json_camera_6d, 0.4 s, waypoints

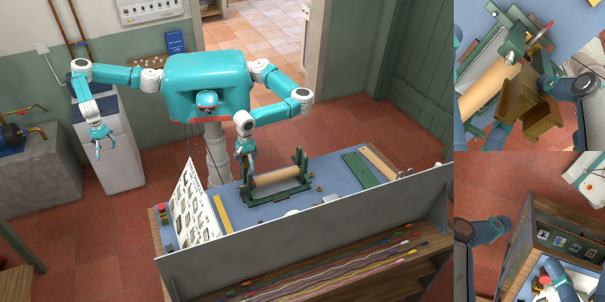R -562 -21 1591, 8 73 68, 99 -2 -10, 46, tips 0 -29 123, 96 0 109, 0 30 123, -96 0 109. L 85 40 1485, 8 73 68, -95 26 -17, 23, tips 0 17 122, 75 0 122, 0 -19 122, -75 0 122. Base. Camera 1292, -8 -73 -67
{"right": {"position": [-0.562, -0.021, 1.591], "rotation": [0.059, -0.683, 0.728, 0.995, -0.020, -0.100], "gripper": 0.046, "thumb": [0.000, -0.029, 0.123], "index": [0.096, 0.000, 0.109], "middle": [0.000, 0.030, 0.123], "ring": [-0.096, 0.000, 0.109]}, "left": {"position": [0.085, 0.040, 1.485], "rotation": [0.307, 0.626, -0.717, -0.948, 0.265, -0.175], "gripper": 0.023, "thumb": [0.000, 0.017, 0.122], "index": [0.075, 0.000, 0.122], "middle": [0.000, -0.019, 0.122], "ring": [-0.075, 0.000, 0.122]}, "base": [0.000, 0.000, 0.000]}

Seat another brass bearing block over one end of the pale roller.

{"right": {"position": [-0.562, -0.020, 1.591], "rotation": [0.059, -0.683, 0.728, 0.995, -0.020, -0.100], "gripper": 0.047, "thumb": [0.000, -0.029, 0.123], "index": [0.096, 0.000, 0.108], "middle": [0.000, 0.030, 0.123], "ring": [-0.096, 0.000, 0.108]}, "left": {"position": [0.087, 0.062, 1.504], "rotation": [0.308, 0.625, -0.718, -0.948, 0.261, -0.179], "gripper": 0.007, "thumb": [0.000, 0.003, 0.114], "index": [0.076, 0.000, 0.121], "middle": [0.000, 0.002, 0.111], "ring": [-0.076, 0.000, 0.122]}, "base": [0.000, 0.000, -0.001]}
